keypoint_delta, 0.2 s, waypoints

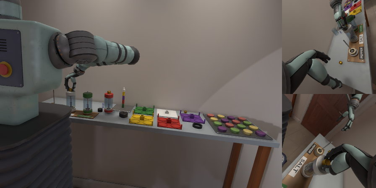R -414 240 950, 1 100 0, -96 1 27, 15, tips 12 26 104, 21 53 106, 5 53 105. L -673 197 968, 0 100 0, -72 0 -69, 68, tips 13 1 104, 20 -80 106, 5 -80 105. Base. Camera 1244, 2 24 97, 100 -8 0

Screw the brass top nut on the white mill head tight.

R499500500481501495517501504t502510497i499494498m500495498 L500500500497500498503500504t500500500i500500500m500500500 B500500500
